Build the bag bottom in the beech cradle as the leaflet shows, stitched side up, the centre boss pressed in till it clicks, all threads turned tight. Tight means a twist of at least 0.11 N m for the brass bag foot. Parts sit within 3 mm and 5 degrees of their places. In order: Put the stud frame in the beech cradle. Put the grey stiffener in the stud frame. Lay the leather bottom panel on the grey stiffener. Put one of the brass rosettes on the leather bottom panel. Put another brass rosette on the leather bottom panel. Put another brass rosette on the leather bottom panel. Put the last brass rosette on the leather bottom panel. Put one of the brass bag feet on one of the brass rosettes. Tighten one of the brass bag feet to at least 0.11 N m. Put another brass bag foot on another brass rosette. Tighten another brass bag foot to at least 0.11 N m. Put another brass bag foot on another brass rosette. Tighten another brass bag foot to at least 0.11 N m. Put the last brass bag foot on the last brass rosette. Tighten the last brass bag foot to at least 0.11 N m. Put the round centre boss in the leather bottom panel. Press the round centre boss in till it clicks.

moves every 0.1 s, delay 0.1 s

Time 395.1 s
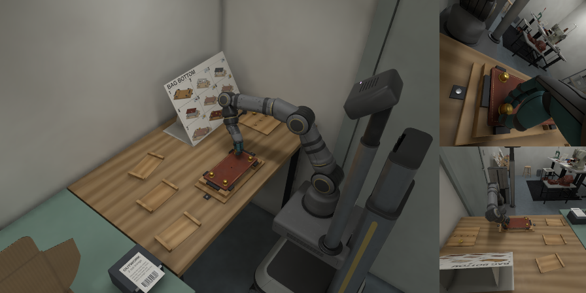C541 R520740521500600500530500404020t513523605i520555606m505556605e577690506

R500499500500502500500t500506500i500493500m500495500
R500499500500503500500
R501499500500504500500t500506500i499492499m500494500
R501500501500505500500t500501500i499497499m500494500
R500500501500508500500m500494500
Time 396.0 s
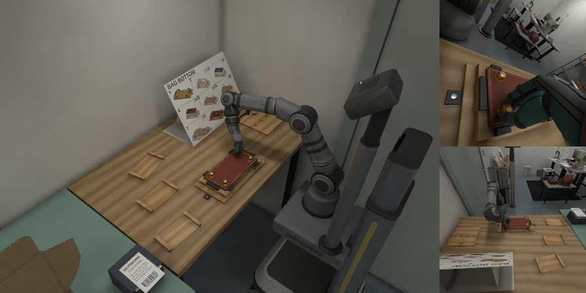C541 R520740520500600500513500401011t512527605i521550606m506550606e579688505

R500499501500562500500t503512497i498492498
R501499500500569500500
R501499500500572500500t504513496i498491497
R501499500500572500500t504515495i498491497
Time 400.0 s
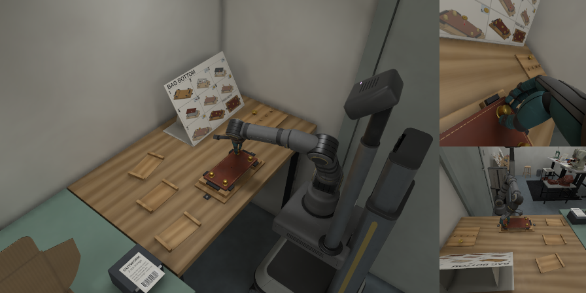C541 R520739521500600500519500598022t512522605i520556605m505557605e589684461

R499503499500429500500m500499500
R500501500500430500500
R500500501501432501500
R500500502501433501500
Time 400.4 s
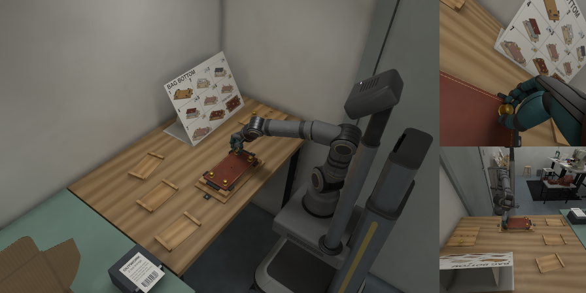C541 R520740520501600499451501587021t513522605i520556605m505556605e607679467

R500499503500433501500
R500499503500432501500
R499498502500431502500
R498498501499430502500
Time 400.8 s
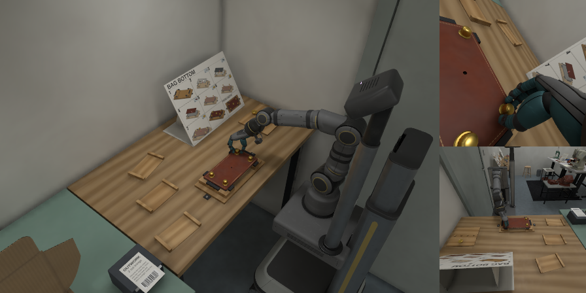C541 R521740520502600500402502520021t513522605i520555605m505556605e611678478

R498498501499429502500
R498498501499428501500
R499498501499428501500
R500498501498428501500
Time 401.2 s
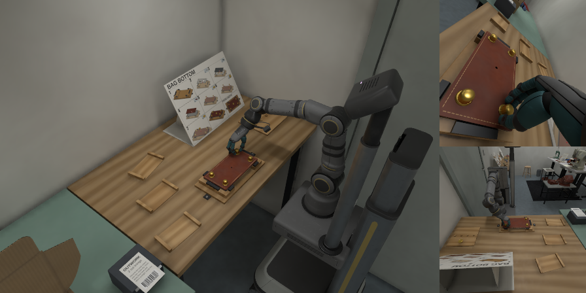C541 R520740520501600501417501444021t513522605i520555605m505556605e600678490

R501498501498429501500
R501499501499429500500
R501499501499431500500
R500499501499448500500
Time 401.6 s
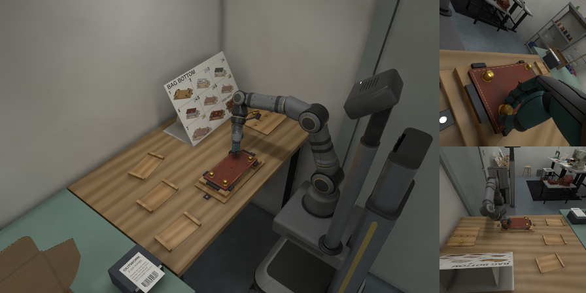C541 R520740520500600500483500401021t513522605i520555605m505556605e585684502

R500498501499469500500
hold
hold
hold
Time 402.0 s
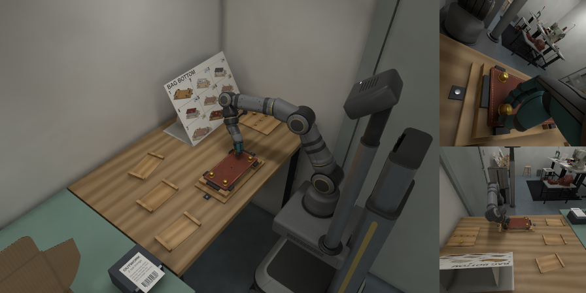C541 R520740520499600499529500404021t513522605i520555605m505556605e577689506

hold
R500500500500502500500t500506500i500496500m500496500
Ri500495500
R500500501500504500500t500506500i500495500m500495500
R500500501500505500500t500501499i500495500m500495500
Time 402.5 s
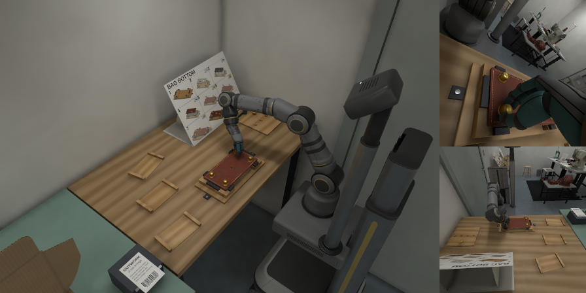C541 R520740520500600499528500404015t513525605i520553605m505553605e577689506

R501500500500509500500i500499500m500495500
R501500500500514500500t500505499i499498500m500500499
R501500501500525500500t501511498i499496499m500499499
R500499501500537499500t501514496i499495498m500498498
